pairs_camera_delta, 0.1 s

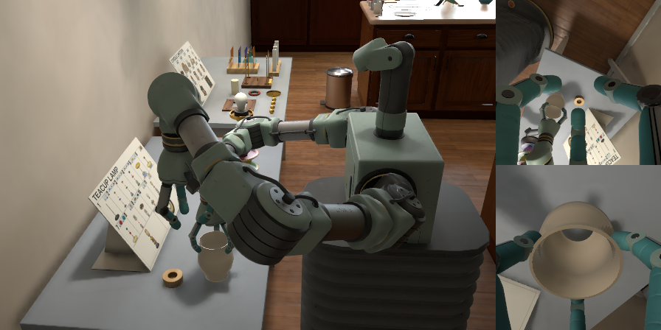R -98 231 1388, 3 89 46, -9 46 -88, 82, tips 0 -52 146, 42 23 146, -41 22 146. L -116 97 908, 3 88 47, -65 37 -66, 41, tips 0 28 146, 25 -15 146, -25 -15 146. Base. Camera 1704, -3 -88 -47

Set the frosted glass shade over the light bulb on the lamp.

R: position x=-1 y=-19 z=-8 rotation rx=-0.1 ry=-0.1 rz=+0.1 grip=-15 thumb thumb_x=+0 thumb_y=+6 thumb_z=+0 index index_x=-15 index_y=-7 index_z=-3 middle middle_x=+14 middle_y=-6 middle_z=-3 | L: position x=+0 y=+0 z=+0 rotation rx=-0.1 ry=+0.0 rz=+0.0 grip=-1 thumb thumb_x=+0 thumb_y=+0 thumb_z=+0 index index_x=+0 index_y=+0 index_z=+0 middle middle_x=+0 middle_y=+0 middle_z=+0 | base forward=+0 left=+0 turn_left=+0.0
